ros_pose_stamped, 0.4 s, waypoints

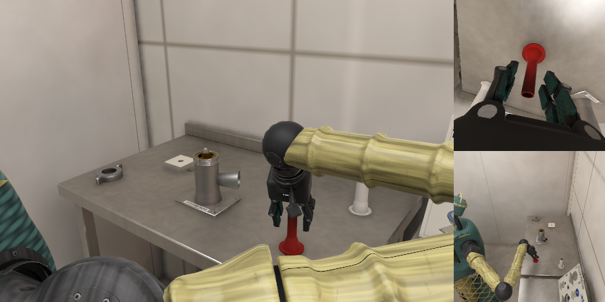R 611 -386 88, 45 -8 -89, 19 98 1, 52. Base. Camera -162 -363 545, 92 14 -36, 14 -99 -3
pose: {position: {x: 0.6113, y: -0.3860, z: 0.0885}, orientation: {x: 0.093, y: 0.968, z: -0.019, w: 0.234}}
gripper: {position: 0.0518}
base: {forward: 0.0000, left: 0.0000, turn_left: 0.000}

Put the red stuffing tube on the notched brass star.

pose: {position: {x: 0.6189, y: -0.3887, z: 0.0734}, orientation: {x: 0.092, y: 0.967, z: -0.019, w: 0.236}}
